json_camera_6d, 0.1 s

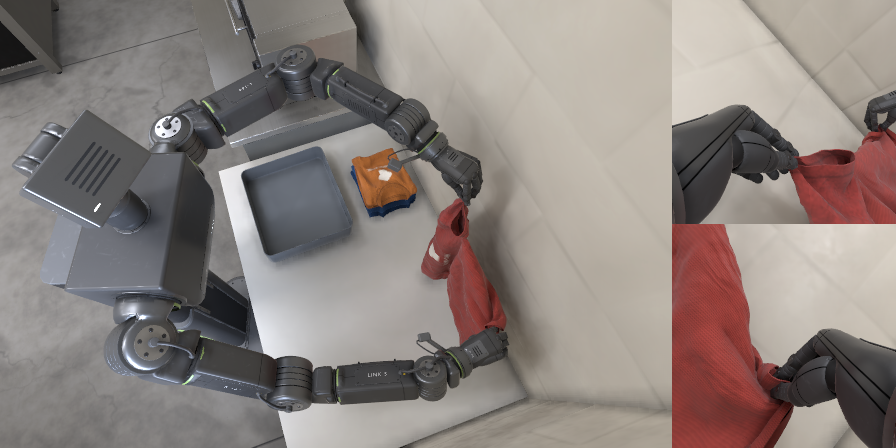R 365 249 853, 67 -2 75, 60 -58 -55, 0, tips 11 34 105, 18 42 105, 1 41 106, -10 38 102, -23 40 92. L 272 -54 776, 45 64 63, -61 -29 73, 0, tips 14 -38 105, 19 -45 106, 2 -39 106, -10 -38 102, -23 -40 91. Base. Camera 1208, -5 -40 -92
{"right": {"position": [0.365, 0.249, 0.853], "rotation": [-0.448, -0.812, 0.375, 0.596, -0.584, -0.551], "gripper": 0.000, "thumb": [0.011, 0.034, 0.105], "index": [0.018, 0.042, 0.105], "middle": [0.001, 0.041, 0.106], "ring": [-0.010, 0.038, 0.102], "little": [-0.023, 0.040, 0.092]}, "left": {"position": [0.272, -0.054, 0.776], "rotation": [-0.650, 0.712, -0.264, -0.614, -0.289, 0.734], "gripper": 0.000, "thumb": [0.014, -0.038, 0.105], "index": [0.019, -0.045, 0.106], "middle": [0.002, -0.039, 0.106], "ring": [-0.010, -0.038, 0.102], "little": [-0.023, -0.040, 0.091]}, "base": [0.000, 0.000, 0.000]}

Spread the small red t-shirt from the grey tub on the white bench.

{"right": {"position": [0.342, 0.266, 0.872], "rotation": [-0.448, -0.811, 0.376, 0.608, -0.585, -0.537], "gripper": 0.000, "thumb": [0.015, 0.059, 0.093], "index": [0.016, 0.027, 0.098], "middle": [0.004, 0.032, 0.102], "ring": [-0.010, 0.039, 0.102], "little": [-0.023, 0.040, 0.092]}, "left": {"position": [0.249, -0.037, 0.796], "rotation": [-0.670, 0.694, -0.262, -0.606, -0.308, 0.734], "gripper": 0.000, "thumb": [0.016, -0.064, 0.093], "index": [0.016, -0.028, 0.099], "middle": [0.004, -0.032, 0.102], "ring": [-0.010, -0.038, 0.102], "little": [-0.023, -0.041, 0.091]}, "base": [0.000, 0.000, 0.000]}
